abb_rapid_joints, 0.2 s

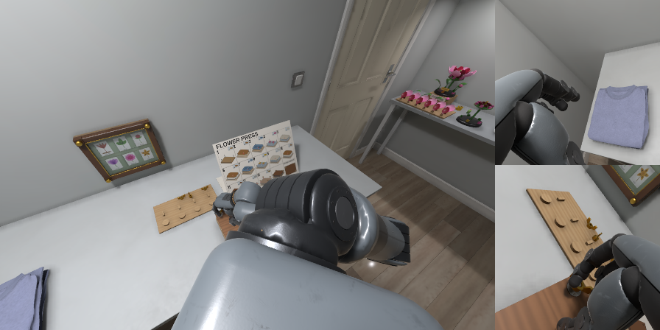R joints -47 29 3 125 17 -41 17, 302 -421 91, 0 -1 -100, 98 -19 0, 22, tips 17 19 123, 26 71 124, 6 44 75, -13 40 66. L joints 68 74 -29 132 78 -101 68, 496 162 578, 0 0 -100, -100 0 0, 96, tips 17 13 122, 29 -106 123, 6 -107 125, -18 -107 121. Torso joints 813. Base. Head -70 45. Camera 77 -77 771, 25 -67 -70, -94 -35 0
T_ROB_R: MoveAbsJ [-47.0,28.6,3.3,124.9,17.2,-41.3,16.7], vmax, fine, tool0;
T_ROB_R: g_MoveTo 22.4;
T_ROB_R: Set_thumb [16.8,18.6,123.4];
T_ROB_R: Set_index [25.8,71.1,123.7];
T_ROB_R: Set_middle [5.6,43.8,74.8];
T_ROB_R: Set_ring [-13.1,40.2,66.3];
T_ROB_L: MoveAbsJ [67.5,73.6,-29.0,131.8,78.4,-100.9,67.5], vmax, fine, tool0;
T_ROB_L: g_MoveTo 96.0;
T_ROB_L: Set_thumb [16.9,12.7,121.9];
T_ROB_L: Set_index [29.1,-106.0,123.5];
T_ROB_L: Set_middle [5.6,-106.9,124.6];
T_ROB_L: Set_ring [-18.0,-107.0,121.0];
Set_torso [813.4];
Set_base [0.0,0.0,0.0];
Set_head [-69.7,44.6];

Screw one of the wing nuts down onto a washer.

T_ROB_R: MoveAbsJ [-43.0,31.2,3.8,122.0,20.3,-42.5,16.6], vmax, fine, tool0;
T_ROB_R: g_MoveTo 22.7;
T_ROB_R: Set_thumb [16.9,17.9,123.3];
T_ROB_R: Set_index [25.8,72.1,125.7];
T_ROB_R: Set_middle [5.6,44.1,75.0];
T_ROB_R: Set_ring [-13.4,40.9,65.6];
T_ROB_L: MoveAbsJ [67.8,73.2,-29.4,131.6,78.2,-101.0,67.6], vmax, fine, tool0;
Set_head [-69.6,44.5];
